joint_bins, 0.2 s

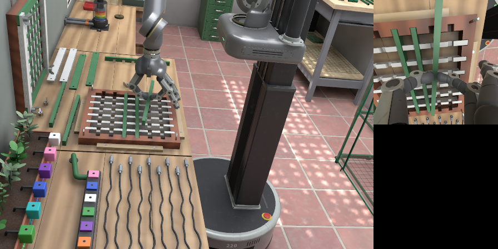R joints 23 56 48 128 -89 44 -99, 419 145 849, -4 0 -100, -99 13 4, 5, tips 0 -17 158, 30 106 170, 0 11 160, -30 106 171. Torso joints 850. Base. Camera 512 1468 1600, -16 -83 -54, -99 10 13

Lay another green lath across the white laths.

111 136 127 120 123 131 124 0 128 128 128 128 128 128 128 128 128 128 128 128 128 128 128 128
